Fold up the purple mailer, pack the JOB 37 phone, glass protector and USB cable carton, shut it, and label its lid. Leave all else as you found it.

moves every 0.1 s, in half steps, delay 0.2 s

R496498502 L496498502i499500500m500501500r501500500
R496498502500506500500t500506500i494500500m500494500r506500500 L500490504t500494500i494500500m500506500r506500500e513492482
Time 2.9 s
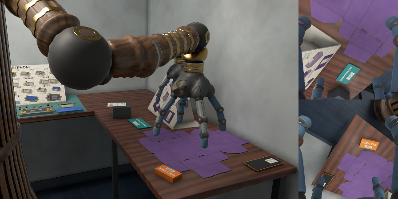C514 R533573452500600500480500598195t500390679i609500679m500609679r391500679e469510370 L538584586500600500520500402195t500610679i610500679m500390679r390500679e442548562

R494500501500514500500t500512500i489500500m500489500r511500500 L501484502t500488500i488500500m500512500r512500500e523484450
R488502499500524500500t500511500i489500500m500489500r511500500 L499482498t500489500i489500500m500511500r512500500e525478435
R486504498500532500500t500508500i489500500m500489500r511500500 L495480498t500491500i489500500m500511500r511500500e524476442
R486504498500534500500t500505500i489500500m500489500r511500500 L496478500t500494500i489500500m500511500r511500500e523478457
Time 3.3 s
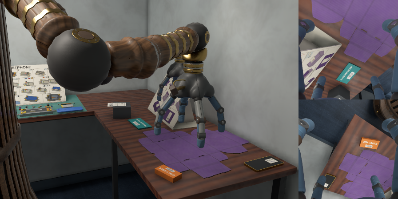C514 R532574452500600500490500600178t500401679i599500679m500599679r401500679e468512370 L538581587500600499520499402178t500599679i598500679m500402679r402500679e445545554

R486504498499536498500t500505500i489500500m500489500r511500500 L496482500t500495500i489500500m500511500r511500500e519482467
R487504500499536498500t500506500i489500500m500489500r511500500 L496488502t500494500i489500500m500511500r511500500e515486481
R487504500500536500500t500507500i489500500m500489500r511500500e491514505 Lt500493500i489500500m500511500r511500500
R486504498500536500500t500508500i489500500m500489500r511500500e502490495 Lt500492500i489500500m500511500r511500500
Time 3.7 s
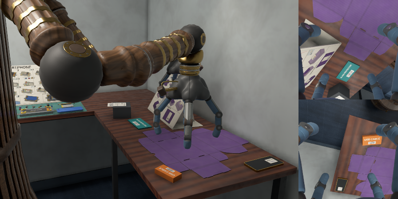C514 R530575451501600500518500598157t500409679i586500679m500586679r414500679e464517371 L538577586500600500520500402157t500591679i585500679m500415679r415500679e448542546

R486504498498536501500t500508500i489500500m500489500r511500500e501490493 L498498501t500492500i489500500m500511500r511500500
R487504498500536500500t500509500i489500500m500489500r511500500e493510504 Lt500491500i488500500m500512500r512500500
R486504498500536500500t500509500i489500500m500489500r511500500e486524507 Lt500491500i488500500m500512500r512500500
R486504498500536500500t500509500i488500500m500488500r512500500e494508501 L496498502t500491500i488500500m500512500r512500500
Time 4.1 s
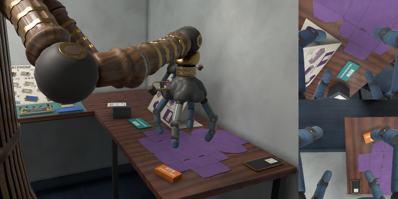C514 R527576450500600500545500589134t500419679i572500679m500572679r428500679e462518370 L538577586500600500520500402133t500580679i572500679m500428679r428500679e448542546

R486504498500536500500t500509500i488500500m500488500r512500500e503488492 Lt500491500i488500500m500512500r512500500
R486504498500536500500t500510500i489500500m500489500r511500500e497496495 Lt500489500i488500500m500512500r512500500
R486504498500536500500t500511500i494500500m500494500r506500500 Lt500488500i487500500m500512500r512500500
R486504498500536500500t500512500i496500500m500496500r504500500 Lt500488500i487500500m500513500r513500500
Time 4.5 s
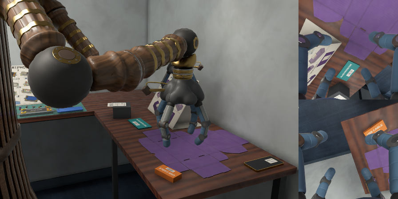C514 R525578450500600500568500573108t500431679i558500679m500558679r442500679e460518369 L538577586500600500520500402106t500568679i557500679m500443679r443500679e448542546

R486504498500536500500t500501499i496500499m500496499r504500499e496500497 Lt500487500i487500500m500513500r513500500
R486504498500536500500t500508498i486500496m500486496r514500496e503488492 Lt500487500i487500500m500513500r513500500
R486504498500536500500t500504500i500500499m500500499r500500499e495504498 Lt500487500i487500500m500513500r513500500
R484504499500536500500i504500501m500504501r496500501e488516506 Lt500487500i487500500m500513500r513500500
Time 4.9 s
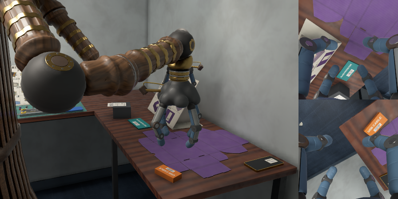C514 R522579449501600500586500551092t500440678i551500678m500551678r449500678e457520368 L538577587500600500520500402074t500552679i542500679m500458679r458500679e448542546

R486504498500536500500t500502501i507500502m500507502r493500502e496498497 Lt500487499i487500499m500513499r513500499
R486504498500536500500e501490493 Lt500487499i493500499m500507499r507500499
R486504498500536500500t500501500e494506501 Lt500487500i495500500m500506500r505500500
R486504498500536500500e488518506 Lt500497500i498500499m500502499r502500499
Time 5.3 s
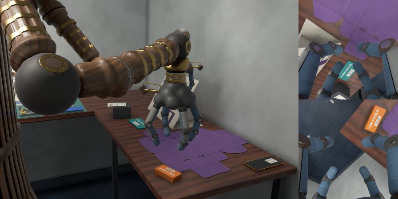C514 R519581448500600500597500524089t500445679i554500679m500554679r446500679e455521367 L538577586500600500520500402043t500535679i527500679m500472679r473500679e448542546

R486504498500536500500e496500497 Lt500494496i486500494m500514494r514500494
R486504498500536500500e501492493 Lt500497500i499500500m500501500r501500500
R486504498500536500500e494506501 Lt500494498i493500497m500507497r507500497
R486504498500536500500e485522510 Lt500486494i483500490m500517490r517500490
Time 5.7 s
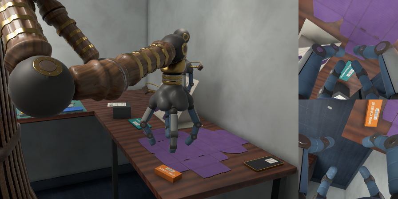C514 R517582448501600500600499496089t500445679i554500679m500554679r446500679e452522366 L538577586500600500520500402026t500527677i519500676m500481676r481500676e448542546

R486504498500536500500e489514506 Lt500500501i504500502m500496502r496500502
R488504499500532500500e502492495 Lt500501501i500500501m500500501r500500501
R490502498500526500500e505488493 Lt500495498i493499496m500508496r507499496
R493500499500516500500 Lt500503502i507500503m500493503r493500503
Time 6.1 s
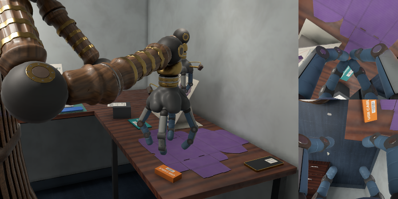C514 R515583447500600500595500469089t500445679i554500679m500554679r446500679e449524366 L538577586500600500520500402020t500522677i517500676m500483676r483500676e448542546

hold
hold
Li505500502
hold
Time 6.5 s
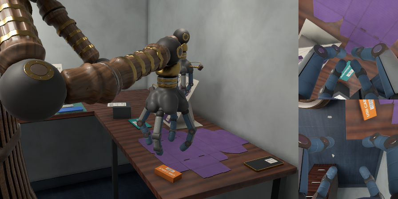C514 R514583447500600500593500462089t500445679i554500679m500554679r446500679e449524366 L538577586500600500520500402028t500524678i523500678m500477678r477500678e448542546

R495498503 L495498503
R495496503
hold
hold
hold
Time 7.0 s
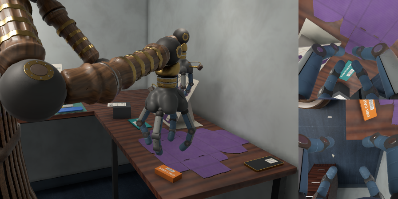C514 R514583447500600500593500463089t500445679i554500679m500554679r446500679e449524366 L538577587500600500520500402029t500525679i524500679m500476679r476500678e448542546

L498498501
L500496500499502498500
L504492495
L511490490499504498500
L517486485500508496500
L521484480499510494500e509492504
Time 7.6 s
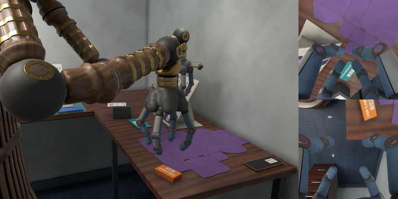C514 R514583447500600500593500463089t500445679i554500679m500554679r446500679e449524366 L539576586500600500519500402030t500525679i524500679m500476679r476500678e449542546

L525480478499512494500e511492508
L527478475498514492500e513490507
L533474467498516492500e513488504
L535468464497518490500e516486505
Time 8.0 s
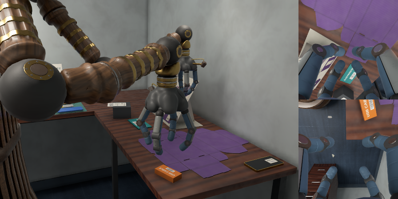C514 R514583447500600500593500463089t500445679i554500679m500554679r446500679e449524366 L545572581505600499511499401030t500525679i524500679m500476679r476500678e451540547

L537466458497518490500e517486507
L537466454499520489500e518484509
L537464449499524489500e518484509
L538462447499526489500e521482510
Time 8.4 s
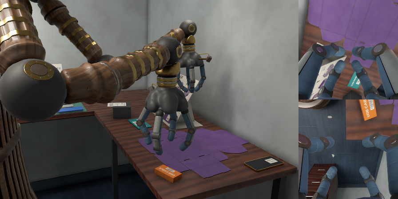C514 R514583447500600500593500463089t500445679i554500679m500554679r446500679e449523366 L553566571511599497497497400030t500525679i524500679m500476679r476500678e454538548

L538460442499526489500e522480511
L535460437497526490500e522480511
L530464437497528490500e520480512
L527464434499530489500e521480514
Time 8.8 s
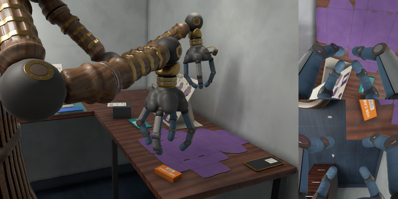C514 R514583447500600500593500463089t500445679i554500679m500554679r446500679e449523366 L563558558517598494477499403030t500525679i524500679m500476679r476500678e458534550

L523466432500530491500e522480516
L519472429499532494500e522478516
L516474431499532494500e522476516
L510478432500532496500e518478518
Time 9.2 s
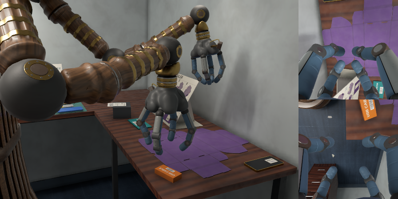C514 R514583447500600500593500463089t500445679i554500679m500554679r446500679e449524366 L569550543521597491455501410030t500525679i524500679m500476679r476500678e462530553

L503486436501532497500e519478519
L497490438501534497500e518478522
L494498440502532499500e518478522
L489504445503532501500e518476522
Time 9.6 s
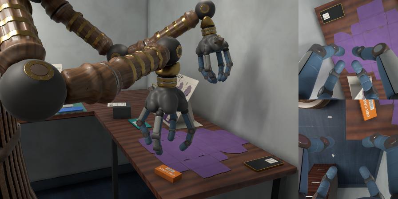C514 R514583447500600500593500463089t500445679i554500679m500554679r446500679e449523366 L571547527521597487435504424030t500525679i524500679m500476679r476500678e466526557

L483512450504532503500e516476523
L480518456503530505500e516476523
L475524466504528507500e516478523
L472530472505526509500e516478526
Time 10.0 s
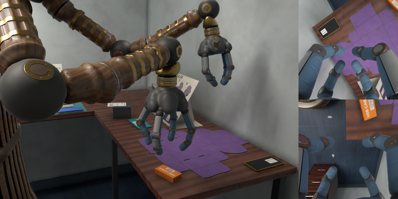C514 R514583447500600500593500463089t500445679i554500679m500554679r446500679e449523366 L569549515516598486418506442030t500525679i524500679m500476679r476500678e469521562

L471534479505526509500e516476526
L473536487505528509500e515474524
L477532491506532508500e518468522
L480530497506534508500e520464521
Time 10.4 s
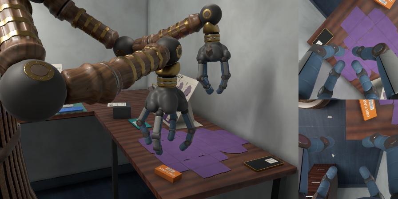C514 R514583447500600500593500463089t500445679i554500679m500554679r446500679e449523366 L563556509508599489408503461030t500525679i524500679m500476679r476500678e472517568

L487528505505534506500e519462519
L490526512505534506500e518462518
L492528520507532505500e518462518
L492530524507530505500e518462518
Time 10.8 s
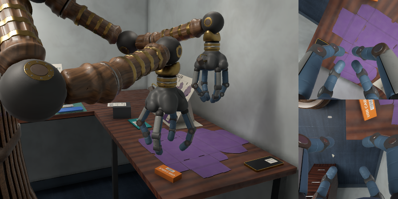C514 R514583447500600500593500463089t500445679i554500679m500554679r446500679e449523366 L560564508500600494401499486030t500525679i524500679m500476679r476500678e475510573

L492528533505526506500e516462519
L493528539505524506500e513466516
L494526546505522506500e513466516
L494524548504520507500e512470514
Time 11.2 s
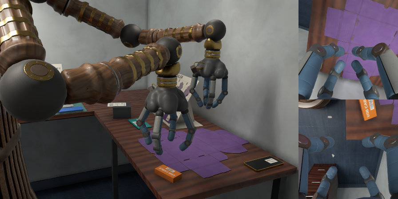C514 R514583447500600500593500463089t500445679i554500679m500554679r446500679e449523366 L559571515495600500400495508030t500525679i524500679m500476679r476500678e478503578

L495522550504518507500e513470511
L495522552505514506500e513472507
L495518552505512506500e508474507
L495516552505512506500e509476504
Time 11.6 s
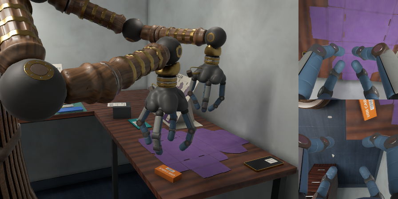C514 R514583447500600500593500463089t500445679i554500679m500554679r446500679e449523366 L558577525490599505403489522030t500525679i524500679m500476679r476500678e480497583

L497514551505510504500e507478505
L498512548503508505500e505480504
L497508547503508505500e505482502
L495508543504506503500e505486504
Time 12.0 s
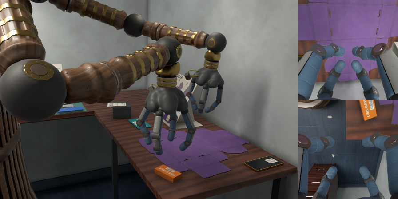C514 R514583447500600500593500463089t500445679i554500679m500554679r446500679e449523366 L558581536487599510406484530030t500525679i524500679m500476679r476500678e481492587

L497506538504504503500e504486500
L498504530502504504500e503492494
L497502524501504502500e504492495
L497500520e504496495
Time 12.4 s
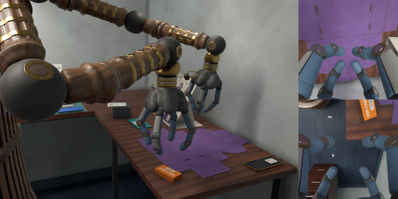C514 R514583447500600500593500463089t500445679i554500679m500554679r446500679e449523365 L558583545484598513408481534030t500525679i524500679m500476679r476500678e481489589

L496500513e505498493
L495500507500500500500
L497498504
hold
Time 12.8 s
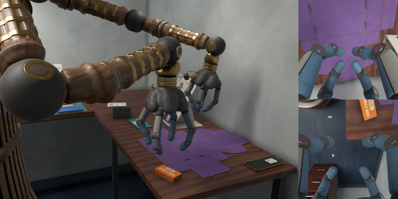C514 R514583447500600500593500463089t500445679i554500679m500554679r446500679e449523365 L558584549484598514408480535030t500525679i524500679m500476679r476500678e481488591

hold
hold
B498497507
B495492521
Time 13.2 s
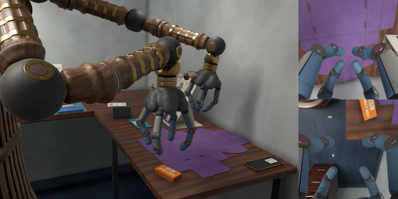C514 R514583447500600500593500463089t500445679i554500679m500554679r446500679e449523365 L558584549484598514408480535030t500525679i524500679m500476679r476500678e481488590

B492486538
B490481551
B488477560
B487476564
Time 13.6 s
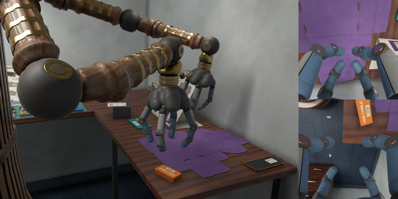C514 R516583456500600500596500473089t500445679i554500679m500554679r446500679e460523368 L549584562482598512405480525030t500525679i524500679m500476679r476500678e469488596

B487477563
B489479556
B491484545
B494490530
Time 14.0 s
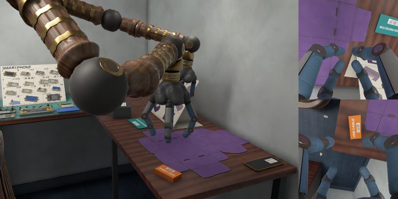C514 R518583473500600500600500491089t500445679i554500679m500554679r446500679e480523376 L531583583481598508402480507030t500525679i524500679m500476679r476500678e446488601

B497496514
hold
hold
hold
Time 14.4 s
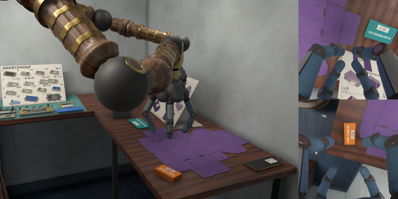C514 R518583478500600500600500497089t500445679i554500679m500554679r446500679e486523380 L525584589480598507402480501030t500525679i524500679m500476679r476500678e438488602

hold
hold
R497500499 L496500500
R496512502e505514506 L496512502e506516490
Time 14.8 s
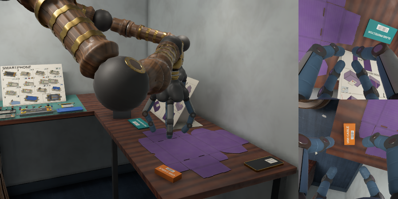C514 R518583479500600500600500497089t500445679i554500679m500554679r446500679e485523380 L525584589480598507402480501030t500525679i524500679m500476679r476500678e438488602

R496528502e505530506 L496528502e506532490
R498540501e503542505 L496542500e506544490
R498548501e500544504 L497550499e507548487
R496548502e500544504 L497548499e507548487
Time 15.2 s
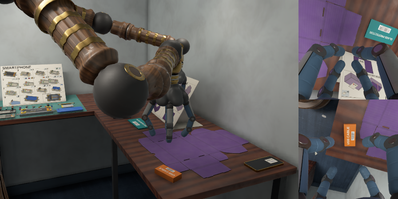C514 R518589478500600500600500497089t500445679i554500679m500554679r446500679e485529380 L525590589480598507402480501030t500525679i524500679m500476679r476500678e438494602

R496540500e503540505 L496538502e506542490
R497534499e505538504 L496532502e505538493
R497536499e505540504 L496536500e505540493
R496538502e505542504 L496538500e507544492
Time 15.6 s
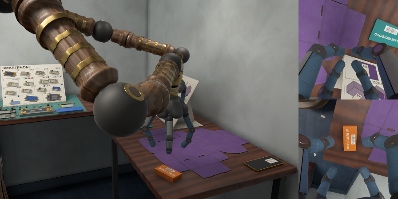C514 R518599478500600500600500497089t500445679i554500679m500554679r446500679e485538380 L525600589480598507402480501030t500525679i524500679m500476679r476500678e439503601

R496536502e505540504 L498536501e507542492
R498528501e507536505 L498530501e506538495
R497516499e506524503 L496516500e504524495
L496502500
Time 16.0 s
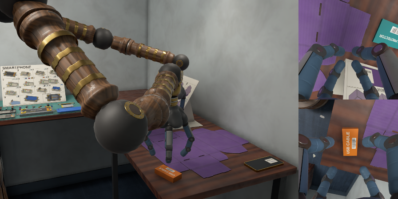C514 R518607479500600500600500497089t500445679i554500679m500554679r446500679e485547380 L525608589480598507402480501030t500525679i524500679m500476679r476500678e439512602

hold
hold
hold
hold
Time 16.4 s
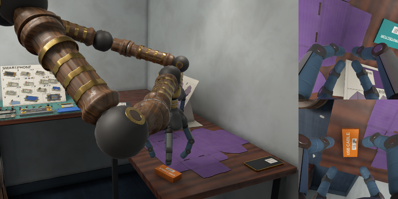C514 R518608478500600500600500497089t500445679i554500679m500554679r446500679e485548380 L525608589480598507402480501030t500525679i524500679m500476679r476500678e438513602

R498498501
R498496501e507506505 Le504506495
Re509510504 L496496500
Re509514504 Le504512498
Re512518505 Le504516500
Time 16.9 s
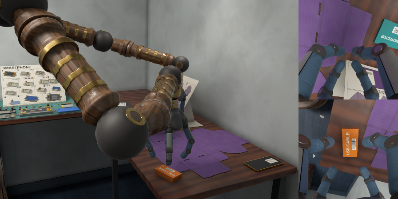C514 R518608478500600500600500497089t500445679i554500679m500554679r446500679e486549380 L525609589480598507402480501030t500525679i524500679m500476679r476500678e438513603

Re514522506 Le504520500
Re514524506 Le505520502
Re517526507 Le505520502
Re517528507 Le505522502
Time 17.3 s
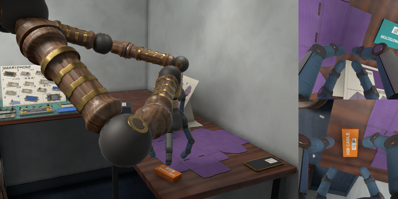C514 R518608478500600500600500497089t500445679i554500679m500554679r446500679e488554380 L525608589480598507402480501030t500525679i524500679m500476679r476500678e438517605

Re517526507 Le504522500
Re517524507 Le504522500
Re515524508 Le504522500
Re515522508 Le505520497
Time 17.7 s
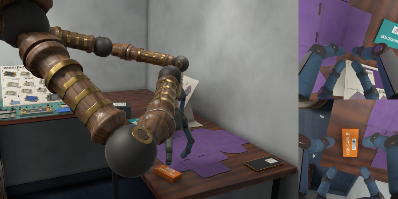C514 R518608478500600500600500497089t500445679i554500679m500554679r446500679e491560380 L525608589480598507402480501030t500525679i524500679m500476679r476500678e437521607

Re515518508 L498498501e507516496
R496500502e513516507 L497500499e506514495
Re508512507 Le506512495
hold
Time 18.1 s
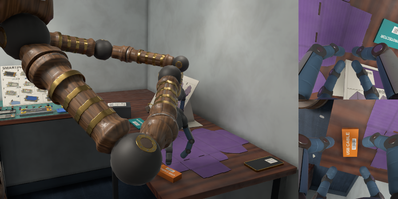C514 R518608479500600500600500497089t500445679i554500679m500554679r446500679e493564381 L525608589480598507402480501030t500525679i524500679m500476679r476500678e437525608

hold
hold
hold
R498514501e512486496
R502528504e518470491
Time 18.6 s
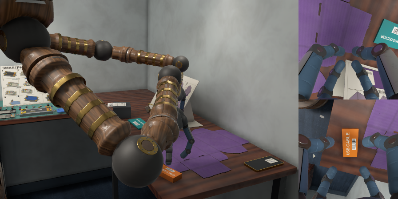C514 R518608479500600500600500497089t500445679i554500679m500554679r446500679e494565381 L525608589480598507402480501030t500525679i524500679m500476679r476500678e437525608

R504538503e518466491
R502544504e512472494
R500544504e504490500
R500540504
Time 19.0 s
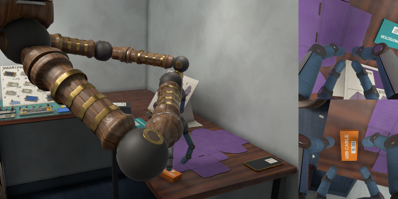C514 R519616479500600500600500497089t500445679i554500679m500554679r446500679e497559378 L525608589480598507402480501030t500525679i524500679m500476679r476500678e437526608

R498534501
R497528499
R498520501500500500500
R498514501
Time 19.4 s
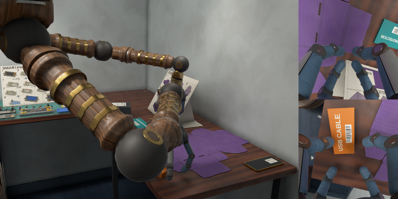C514 R519624480500600500600500497090t500445679i554500679m500554679r446500679e495561378 L525608589480598507402480501030t500525679i524500679m500476679r476500678e437526608

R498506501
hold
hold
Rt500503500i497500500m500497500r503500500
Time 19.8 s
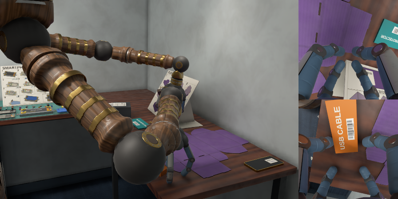C514 R520627480500600500600500497090t500445679i554500679m500554679r446500679e495562379 L525608589480598507402480501030t500525679i524500679m500476679r476500678e437526608

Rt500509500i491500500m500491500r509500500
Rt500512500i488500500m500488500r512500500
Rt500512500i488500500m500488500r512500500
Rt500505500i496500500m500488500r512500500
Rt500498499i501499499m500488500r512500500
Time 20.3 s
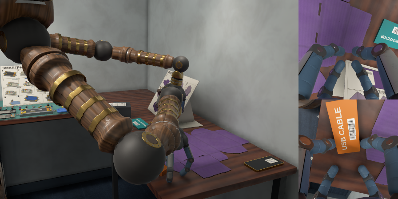C514 R520627480500600500600500497071t500455679i546501679m500545679r455500679e495562379 L525608589480598507402480501030t500525679i524500679m500476679r476500678e437526608

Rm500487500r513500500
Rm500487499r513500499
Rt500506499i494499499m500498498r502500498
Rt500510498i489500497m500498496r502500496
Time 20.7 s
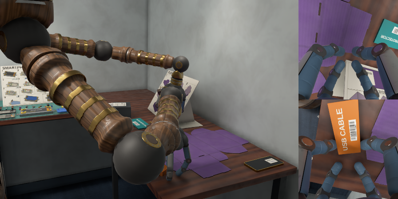C514 R520627480500600500600500497058t500454679i547501679m500531679r469500679e495562379 L525608589480598507402480501030t500525679i524500679m500476679r476500678e437526608

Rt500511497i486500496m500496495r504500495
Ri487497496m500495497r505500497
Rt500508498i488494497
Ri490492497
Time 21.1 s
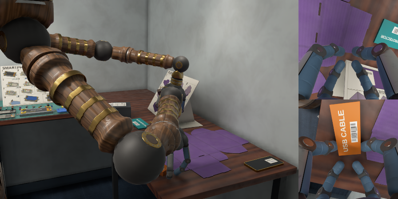C514 R520627480500600500600500497047t500459678i542505678m500525675r475500675e495562379 L525608589480598507402480501030t500525679i524500679m500476679r476500678e437526608

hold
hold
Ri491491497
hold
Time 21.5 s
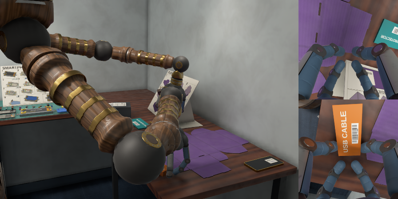C514 R520627480500600500600500497045t500459679i541505678m500523674r477500674e495562379 L525608589480598507402480501030t500525679i524500679m500476679r476500678e437526608

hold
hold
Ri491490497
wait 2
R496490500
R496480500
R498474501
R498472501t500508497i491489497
